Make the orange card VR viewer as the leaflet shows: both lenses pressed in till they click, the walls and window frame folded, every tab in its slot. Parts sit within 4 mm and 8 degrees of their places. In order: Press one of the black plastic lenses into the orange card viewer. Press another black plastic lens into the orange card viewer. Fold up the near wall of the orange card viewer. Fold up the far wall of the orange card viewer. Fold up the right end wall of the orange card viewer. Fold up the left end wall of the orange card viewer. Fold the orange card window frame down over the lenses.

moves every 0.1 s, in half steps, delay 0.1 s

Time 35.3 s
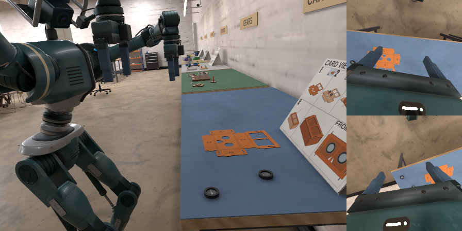C517 R465517395500600499517501599110e396458365 L500533479500600500516500599110e474487549

hold
B504501500
B514505500
B528510499
B541515498
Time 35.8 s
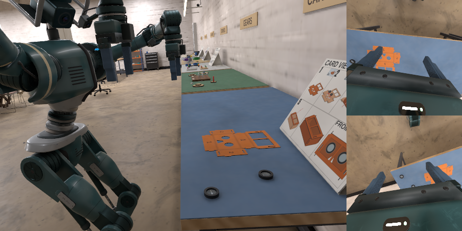C517 R469517395500600500517500599110e398458365 L503532480501600500516500599110e477487549

B550518498
B555519498
B555519498
B551518499
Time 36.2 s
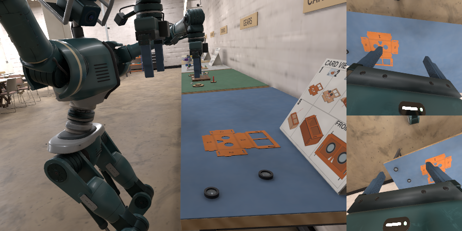C517 R492517399500600499518501598110e419458369 L527533484500600500517500599110e498487553

B544515499
B533512499
B520507499
hold
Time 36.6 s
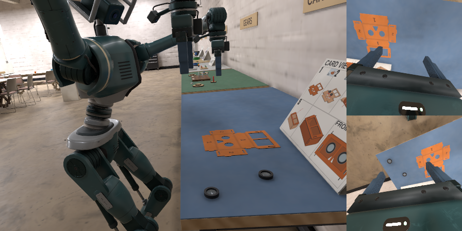C517 R511517402500600499518501598110e439458372 L546533486500600500517500599110e519487556

hold
R467526483500502500460 L493508498495488507500 B500500500
R442552468500504500460 L496522498489474515500
R435564460500504500460 L499528498487470516500
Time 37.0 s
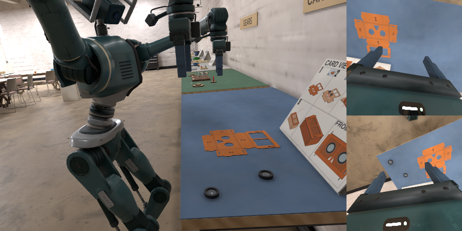C517 R506521400500600499519501598100e439460371 L546534486497600497511503599110e521488556

R434562461500504500460 L496526498487470516500
R430560462500506500500 L493524498487470516500
R434558464500506500500 L496524498487472516500
R451546473 L496518498491478510500
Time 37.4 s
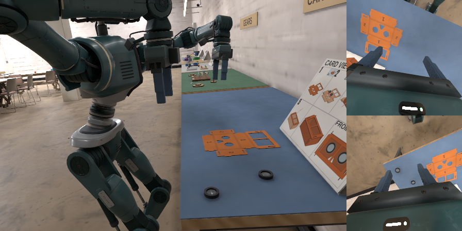C517 R492534391500600500523500597064e425475360 L545540486487598485487513598110e522494561

R469530482 L497512500494486508500
R474522485498502501500e481562487 L497508500495490507500
R476522486e481552493 L499508498494488505500
R476522486 L499508498494488505500
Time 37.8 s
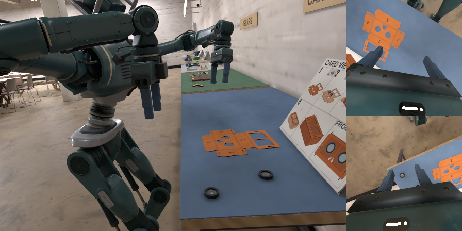C517 R485541387500600500525500597056e418494354 L544542486483596479476516596110e522497564

R473532481498502501500 L499514498494484508500
R469544472498504501500e444452523 L497520497490478513500
R479550468501506502500 L496522498487472516500
R497548469502508499500 L497522497487470516500
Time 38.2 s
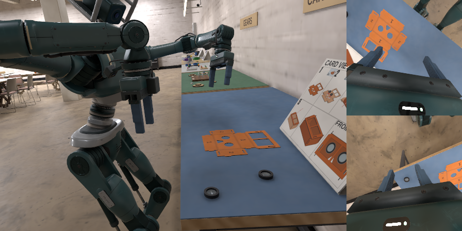C517 R478549382500600499527501596056e409491357 L544546485479593470460520589110e521500567

R524544470500510500500 L497524497487470516500
R551538473500510500500 L497524497487470516500
R572534477500512500500 L500524497487472516500
R585530476499512498500 L500524497487472516500
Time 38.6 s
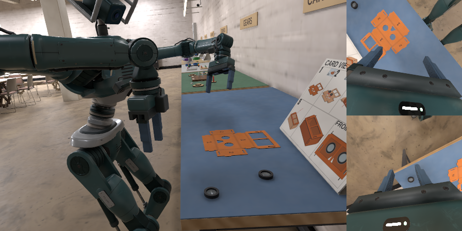C517 R486558375500600500533500594056e412496355 L543551484477587456438522575110e520506573

R592528476499510498500 L499524498487470516500
R594528476500510500500 L499524498487470516500e486518527
R593530480500512500500 L499524498487470516500
R585532484497512500500e582552520 L499524498487470516500
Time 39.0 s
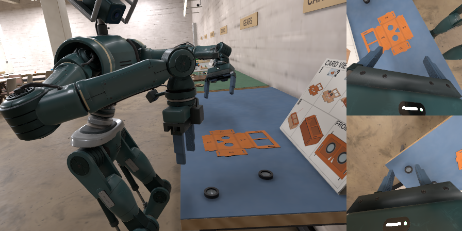C517 R505565370500600501542499591056e431525353 L543556484478579443421520557110e517511579

R562540487497508500500 L499522498487470516500
R536550491 L500520497487470516500
R513542494 L502516499489480512500
R503518497 L500508500494492505500
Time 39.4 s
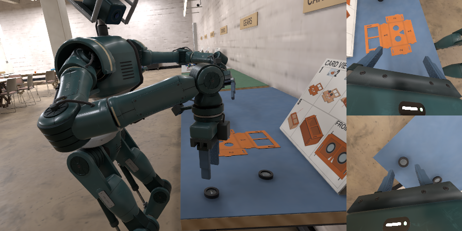C517 R516575368499600500546500589056e444534357 L543561483483571431408514537110e513516584

R500502500
L500500500
R500500500
R496522498 L500506500498492504500
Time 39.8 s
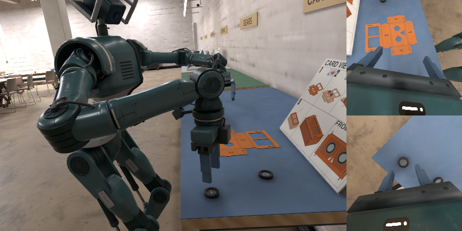C517 R516576368500600500546500589056e444535357 L543561483484569430407514535110e513518585

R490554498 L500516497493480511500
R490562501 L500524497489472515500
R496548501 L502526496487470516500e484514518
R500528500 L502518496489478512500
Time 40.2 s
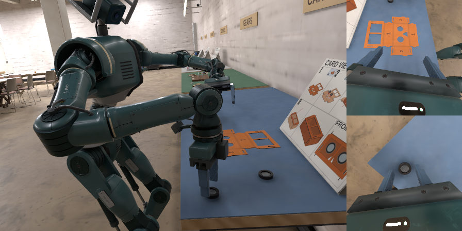C517 R515586367500600500546500589056e441536357 L543565483490564424402507519110e511520588

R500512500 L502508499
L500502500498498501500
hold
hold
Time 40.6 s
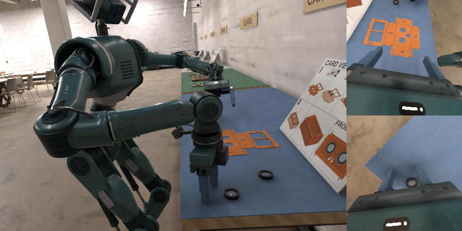C517 R515589367500600500546500589056e441537358 L543567482493560421401504512110e509521589

hold
R500496500
R502480499
R506464498
